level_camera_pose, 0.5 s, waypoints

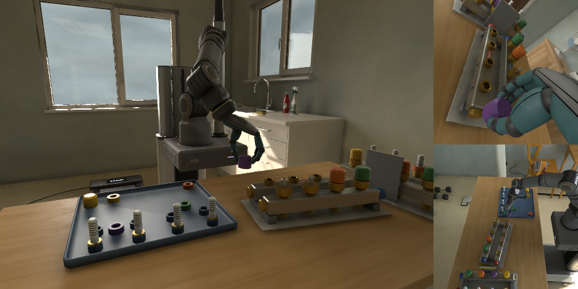R 73 170 624, 0 100 1, 97 1 -23, 27, tips 13 18 104, 20 57 105, 5 59 105. Base. Camera 307, 0 21 98, 100 0 0
R518543406500600501597501477027t500500500i500500500m500500500 B500500500

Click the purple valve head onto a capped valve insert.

R551541395500600500594500466012t501517496i499491498m500491497
